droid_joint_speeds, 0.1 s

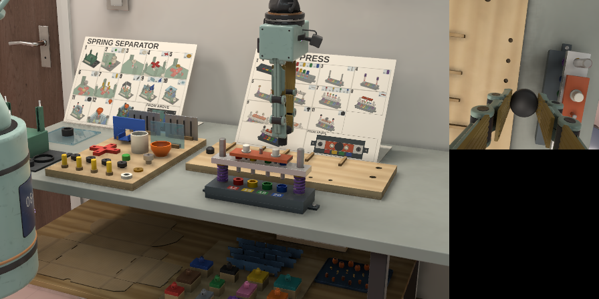R joints -8 36 114 1 29 39, 720 101 161, 2 1 -100, -52 -85 -2, 41. Torso joints 152. Base. Camera 387 -1381 579, 12 94 -30, 99 -13 0

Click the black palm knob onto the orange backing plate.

[0.18, -0.24, 0.30, 0.00, -0.06, -0.19, 0.81, 0.000, 0.000, 0.000, 0.00]
